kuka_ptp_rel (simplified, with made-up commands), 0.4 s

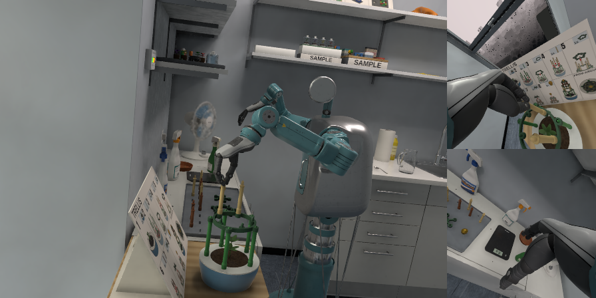R joints 86 66 -36 132 81 -107 55, 411 -290 347, 0 0 -100, 100 0 0, 96, tips 15 -12 123, 21 106 124, 4 106 125. L joints 85 85 -54 77 66 -77 27, 469 667 298, 2 2 -100, -79 -62 -3, 0, tips 15 -39 124, 21 -52 125, 4 -54 125. Torso joints 284. Base. Camera 417 1711 607, 6 -98 -20, -99 -9 12

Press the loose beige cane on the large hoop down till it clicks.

R: PTP_REL {A1 0.09, A2 -0.18, A3 -0.09, A4 -0.04, A5 -0.07, A6 -0.12, A7 0.07}
L: PTP_REL {A1 -0.97, A2 0.48, A3 -0.46, A4 0.27, A5 0.46, A6 1.27, A7 0.41}
L: SET_thumb({thumb_x 0.0, thumb_y -1.0, thumb_z 0.0})
L: SET_index({index_x 0.0, index_y 1.4, index_z 0.8})
L: SET_middle({middle_x 0.0, middle_y 1.1, middle_z 0.0})
